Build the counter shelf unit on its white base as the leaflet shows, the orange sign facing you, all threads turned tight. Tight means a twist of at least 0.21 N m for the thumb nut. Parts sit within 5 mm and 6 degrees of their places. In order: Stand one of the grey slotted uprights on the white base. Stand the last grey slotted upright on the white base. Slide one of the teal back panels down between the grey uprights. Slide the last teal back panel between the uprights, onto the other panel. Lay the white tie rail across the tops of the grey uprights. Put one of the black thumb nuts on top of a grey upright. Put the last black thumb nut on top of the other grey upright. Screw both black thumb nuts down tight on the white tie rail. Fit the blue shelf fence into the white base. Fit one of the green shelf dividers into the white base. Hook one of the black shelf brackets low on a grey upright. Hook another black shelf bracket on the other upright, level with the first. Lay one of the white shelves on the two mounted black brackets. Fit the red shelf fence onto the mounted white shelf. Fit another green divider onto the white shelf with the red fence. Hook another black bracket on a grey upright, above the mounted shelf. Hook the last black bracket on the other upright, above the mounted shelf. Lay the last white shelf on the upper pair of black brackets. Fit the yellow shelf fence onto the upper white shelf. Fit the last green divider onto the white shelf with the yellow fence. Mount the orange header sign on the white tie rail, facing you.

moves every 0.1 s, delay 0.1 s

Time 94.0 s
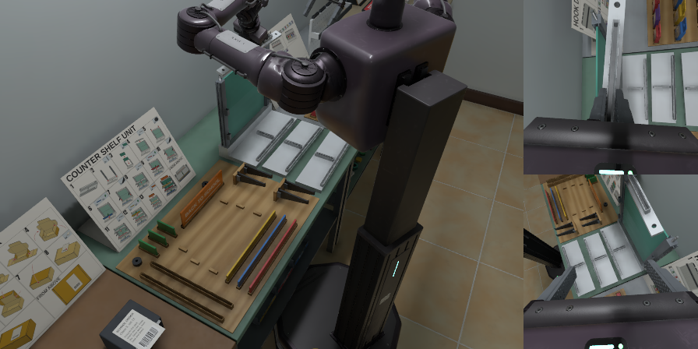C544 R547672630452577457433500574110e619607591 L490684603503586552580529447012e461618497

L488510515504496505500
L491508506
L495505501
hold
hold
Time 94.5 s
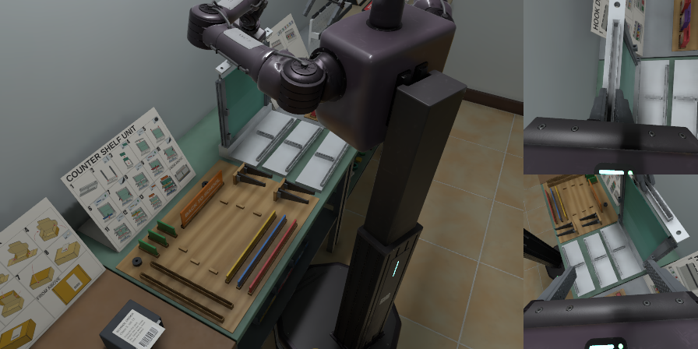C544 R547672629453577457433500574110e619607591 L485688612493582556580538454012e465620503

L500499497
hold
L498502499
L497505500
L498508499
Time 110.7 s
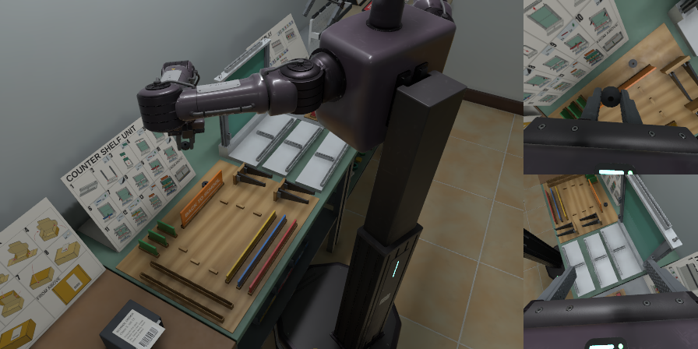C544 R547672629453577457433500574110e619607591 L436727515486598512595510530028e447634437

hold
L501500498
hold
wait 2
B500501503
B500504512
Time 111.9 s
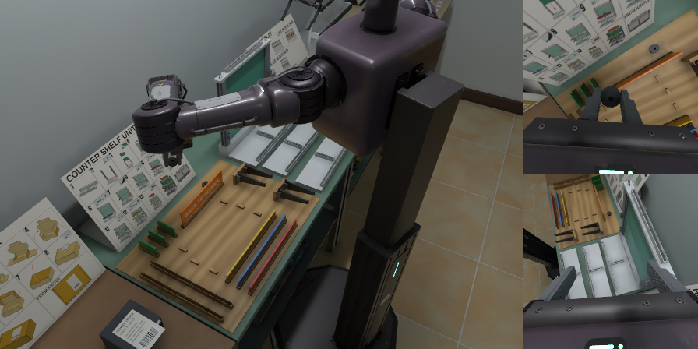C544 R522672620459576450423500564110e602607591 L427727491484598510590510542028e448634418

B497524571
B496525574
B496524573
B496523571
B496522566
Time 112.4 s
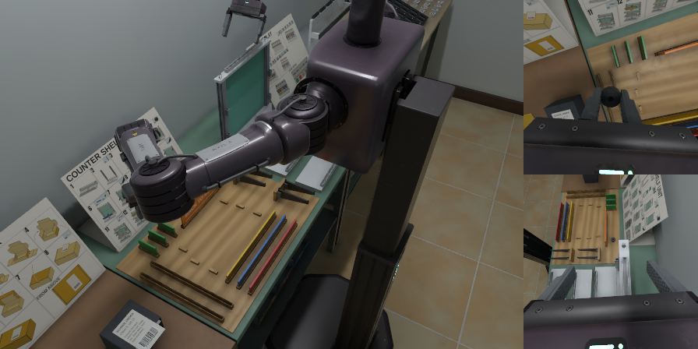C544 R471672585476577441408500539110e553607581 L419727434482598505574510567028e462634368

B497520559
B498517549
B498513538
B499508525
B500504512
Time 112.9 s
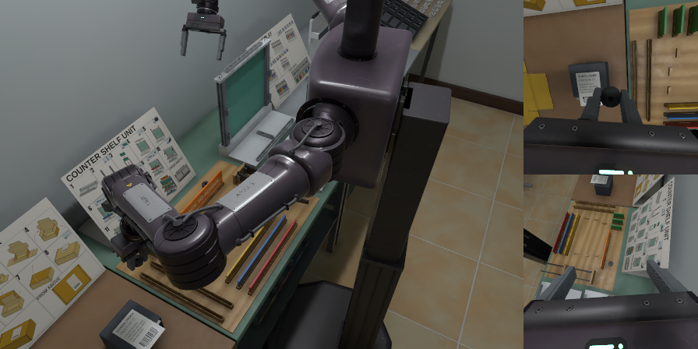C544 R448672559486577438403500523110e531607570 L421728403482598502562509578028e474634346

hold
hold
hold
hold
hold
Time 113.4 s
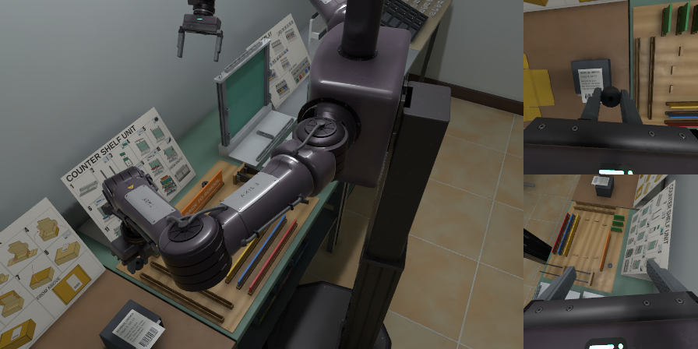C544 R447672559486577437402500522110e528607568 L422727402482598502561510579028e476634344

R500504496
R499512496502499500500
R498525495505497499500
R496536493508495498500
R495549491512493498500
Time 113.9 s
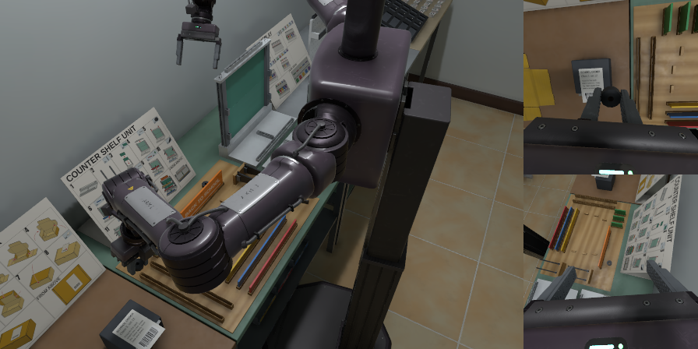C544 R445682556490581442402501517110e524611568 L422727401482598502561510579028e476634343

R494557490516490499460
R494560488517489499460
R495561488517489500460
R497561487516489501500
R498561486515489501460
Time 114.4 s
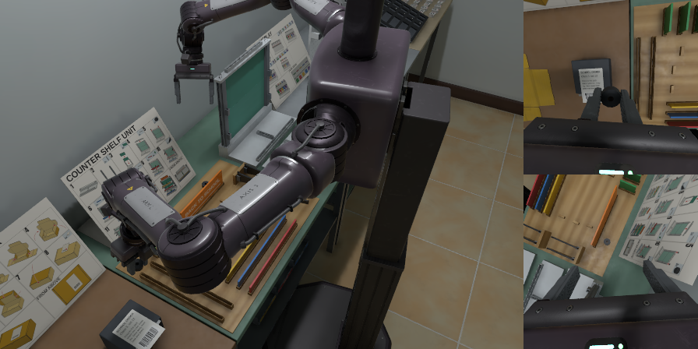C544 R442716550501595468400500497085e513621562 L422727401482598502561510579028e476634343

R499561485514489501461
R500561484514490502500e479534482
R503561482513492502500e484537481
R505560480511493502500
R506558478509494503500
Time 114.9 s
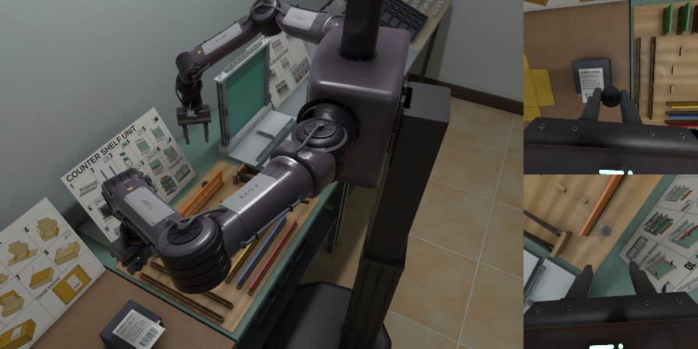C544 R441747541503599490402501480049e505634554 L422727401482598502561510579028e476634343

R508555477507495502500e492541477
R509547480505497502500e494538479
R509538484503498501500
R506525489
R504515493
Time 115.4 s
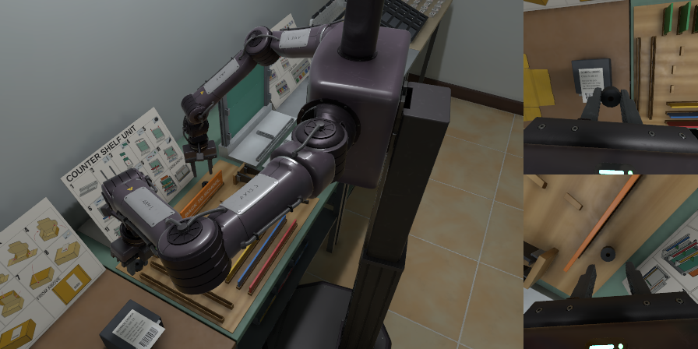C544 R445773530501600500404501473046e501652543 L422727401482598502561510579028e476634343

R503506497500500501500
hold
hold
R501499501
hold
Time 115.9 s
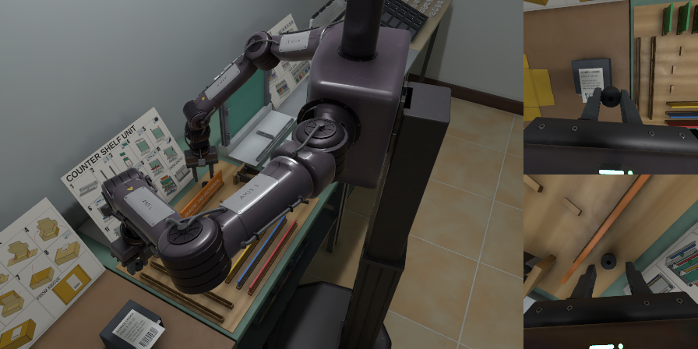C544 R446776529500600500404500473046e501655541 L422727401482598502561510579028e476634343

hold
R503502501500503500500
R503507502500505500500
R503512502500506500500
R503515501500507500500
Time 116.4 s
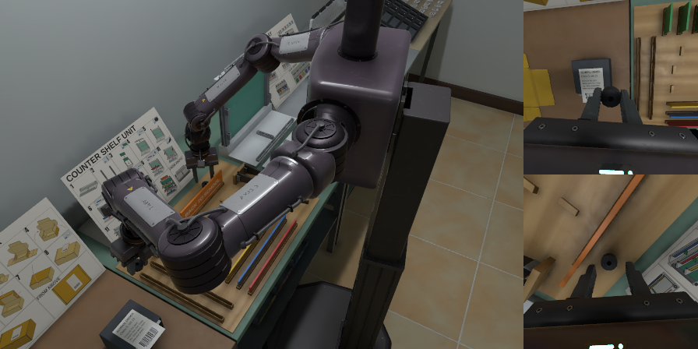C544 R446778530500600500403500478046e501657541 L422727401482598502561510579028e476634343

R503516501500505500500
R502514501
R502510501
R502506500
R502502501
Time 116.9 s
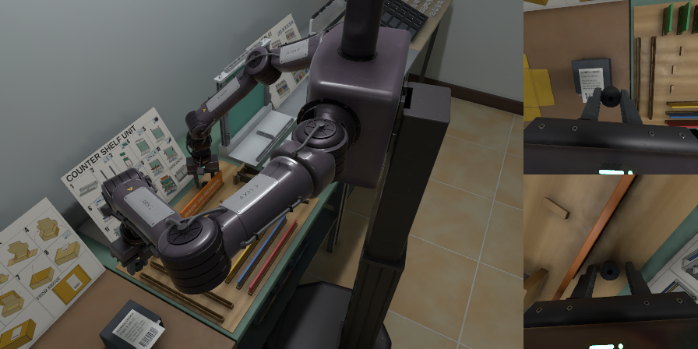C544 R446786530500600500401500483046e501664534 L422727401482598502561510579028e476634343

hold
hold
R502499500500500500460
R502499500500500500460
R502499500500500500460
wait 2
